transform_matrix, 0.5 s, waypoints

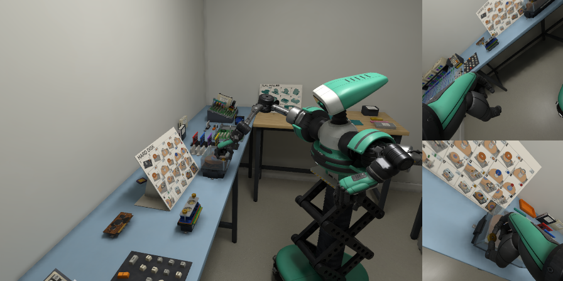R 531 -282 107, 0 1 -100, 83 -56 0, 7, tips 17 31 106, 18 62 108, 6 44 69, -9 40 61, -21 40 56. L 330 403 224, -1 0 -100, -87 50 1, 21, tips 15 -22 125, 15 -72 126, 7 -43 74, -10 -40 66, -21 -39 60. Base. Camera 955 1002 762, -25 -90 -37, -96 27 -2
right matrix: 0.555 0.832 0.004 0.531 0.832 -0.555 0.009 -0.282 0.010 -0.002 -1.000 0.107; gripper: 0.007; thumb: 0.017 0.031 0.106; index: 0.018 0.062 0.108; middle: 0.006 0.044 0.069; ring: -0.009 0.040 0.061; little: -0.021 0.040 0.056
left matrix: -0.500 -0.866 -0.009 0.330 -0.866 0.501 -0.004 0.403 0.008 0.005 -1.000 0.224; gripper: 0.021; thumb: 0.015 -0.022 0.125; index: 0.015 -0.072 0.126; middle: 0.007 -0.043 0.074; ring: -0.010 -0.040 0.066; little: -0.021 -0.039 0.060
base: 0.000 0.000 0.000

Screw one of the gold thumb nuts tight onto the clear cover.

right matrix: 0.997 -0.074 0.004 0.530 -0.074 -0.997 0.001 -0.282 0.004 -0.001 -1.000 0.106; gripper: 0.000; thumb: 0.020 0.054 0.094; index: 0.023 0.039 0.093; middle: 0.006 0.044 0.064; ring: -0.010 0.041 0.057; little: -0.021 0.040 0.052
left matrix: -0.501 -0.866 -0.009 0.330 -0.866 0.501 -0.005 0.403 0.008 0.005 -1.000 0.224; little: -0.021 -0.039 0.059
